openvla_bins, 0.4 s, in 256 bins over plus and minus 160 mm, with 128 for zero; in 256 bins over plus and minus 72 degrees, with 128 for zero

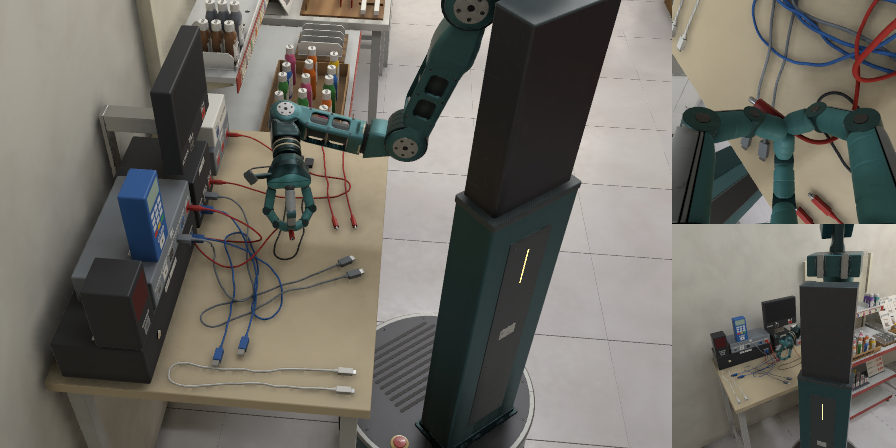R -94 14 1629, 4 99 14, -10 -14 98, 0, tips 0 -6 133, 8 4 139, -8 5 139. Base. Camera 1220, 1 -72 -69

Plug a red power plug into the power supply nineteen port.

98 60 194 126 173 169 27 128 130 127 126 127 125 130 127 125 128 128 128
